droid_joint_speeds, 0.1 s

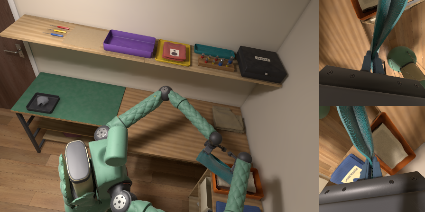R joints 119 49 -105 94 107 -88 -74, 828 -297 272, 12 6 -99, 87 47 13, 7. L joints 114 16 -94 94 105 -93 15, 732 -115 273, 12 6 -99, -88 -46 -14, 7. Torso joints 479. Base. Camera -59 -624 1547, 36 58 -73, 92 -38 15

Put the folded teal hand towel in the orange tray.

[-0.10, -0.10, 0.04, -0.34, 0.05, -0.12, -0.49, 0.97, -0.04, -0.18, 0.00, -0.24, 0.01, 0.00, 0.21, 0.96, 0.000, 0.000, 0.000, 0.00]
